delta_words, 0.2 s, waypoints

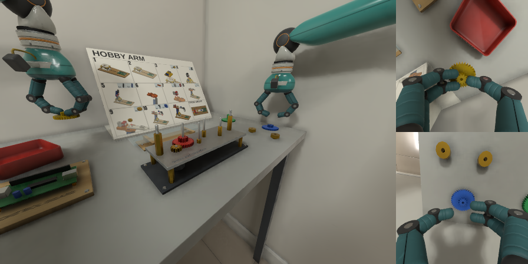R 275 113 475, 1 100 0, -80 1 59, 26, tips 0 -22 129, 12 21 130, -12 21 131. L -344 76 341, -3 100 5, -99 -2 -15, 10, tips 0 15 129, 12 -14 130, -12 -10 130. Base. Camera 939, 0 34 94, 100 0 0

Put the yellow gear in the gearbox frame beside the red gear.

R right 0 open 1t500500500i500500500m500500500 L right 54 up 13 near 14 cw 14 tipright 1 close 10t500492495i500508497m500508496 B500500500
